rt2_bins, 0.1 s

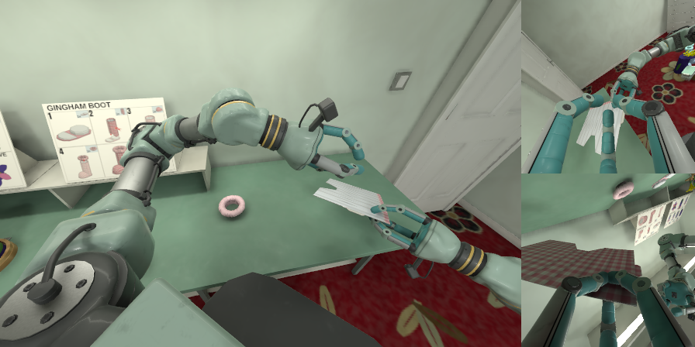R 487 -78 257, 29 95 -10, -56 25 79, 0, tips 0 -6 145, 5 3 146, -7 5 146. L 418 23 429, 38 -86 -34, -90 -43 7, 17, tips 0 16 147, 14 -8 147, -14 -8 146. Base. Head 30 40. Camera 99 42 630, 66 38 -65, 50 -87 0

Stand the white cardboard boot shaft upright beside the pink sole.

0 131 126 142 128 136 127 216 128 128 128 128 128 128 128 128 128 128 128 128 128 128 128 225 128 128 128 128 128 128 128 128 128 128 128 128 128 128
